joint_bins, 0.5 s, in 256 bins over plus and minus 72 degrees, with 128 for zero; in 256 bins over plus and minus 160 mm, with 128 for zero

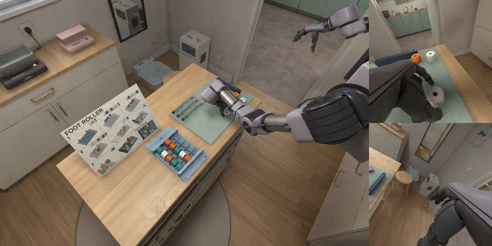R joints -30 114 127 40 -34 81, 487 -386 1201, 0 0 -100, 100 0 0, 96, tips 15 -12 123, 26 105 124, 5 106 125, -16 106 122, -40 102 103. L joints 30 -8 54 33 -84 -56, 502 71 881, -36 -12 -93, -43 90 5, 33, tips 15 -14 125, 23 -79 125, 5 -44 74, -11 -40 66, -27 -38 60. Torso joints 781. Base. Camera -32 679 1837, 50 -29 -81, -50 -86 0

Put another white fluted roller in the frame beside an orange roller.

128 128 128 128 128 128 255 128 128 128 128 128 128 128 128 128 128 128 128 128 128 128 128 128 128 128 128 128 50 128 119 128 127 136 128 128 128 128 128 128 128 128 128 128 128 128 128 128
